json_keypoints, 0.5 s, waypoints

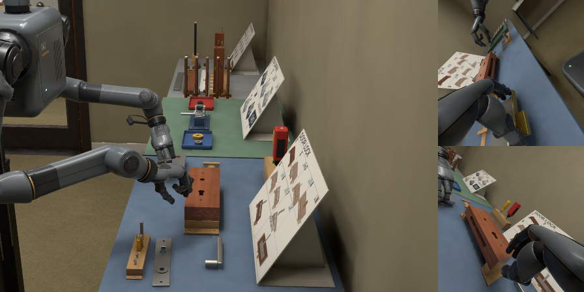R 470 -77 124, 28 21 -94, 75 56 35, 24, tips 17 26 123, 25 67 125, 6 67 124, -13 40 67. L 391 333 38, 20 6 -98, -30 95 0, 96, tips 17 10 122, 29 -104 124, 6 -104 125, -13 -40 66. Base. Camera 586 -1481 826, 0 93 -37, 100 1 3
{"right": {"points": [436.0, -102.5, 236.5, 453.2, -89.3, 116.5, 486.4, -64.7, 132.0], "thumb": [16.8, 26.2, 123.4], "index": [25.3, 67.0, 124.9], "middle": [5.6, 66.8, 124.1], "ring": [-13.1, 40.2, 66.5]}, "left": {"points": [366.7, 325.6, 155.1, 373.3, 388.3, 37.6, 408.6, 277.8, 37.9], "thumb": [16.8, 10.4, 122.2], "index": [28.9, -104.1, 124.1], "middle": [5.6, -104.2, 124.6], "ring": [-13.1, -40.1, 66.4]}, "base": [0.0, 0.0, 0.000]}

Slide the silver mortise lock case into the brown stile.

{"right": {"points": [435.9, -102.6, 236.5, 453.1, -89.5, 116.4, 486.4, -64.7, 132.1], "thumb": [17.2, 26.7, 123.0], "index": [25.1, 66.8, 124.2], "middle": [5.6, 67.0, 124.2], "ring": [-13.1, 40.2, 66.6]}, "left": {"points": [366.7, 325.6, 150.8, 374.8, 383.8, 33.4, 407.2, 282.5, 33.6], "thumb": [16.8, 4.4, 123.2], "index": [27.9, -97.1, 125.1], "middle": [5.6, -99.2, 124.6], "ring": [-12.9, -40.1, 67.2]}}
